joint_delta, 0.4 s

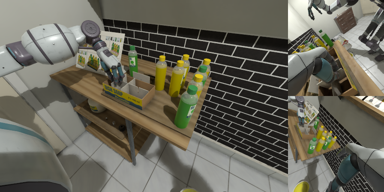R joints 127 58 -51 126 95 -89 30, 576 -158 343, 0 0 -100, 77 64 0, 119, tips 21 -14 152, 30 130 154, 6 130 155. L joints 6 84 36 103 125 -85 -73, 546 521 102, 2 -6 -100, -11 99 -6, 2, tips 21 -47 153, 30 -70 154, 6 -69 154. Torso joints 275. Base. Camera 244 55 452, 58 49 -65, 65 -76 0

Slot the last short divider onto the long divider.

Rt500500500i500500500m500500500 L517501520518468557641511t500506500i500495500m500494500 B500500500
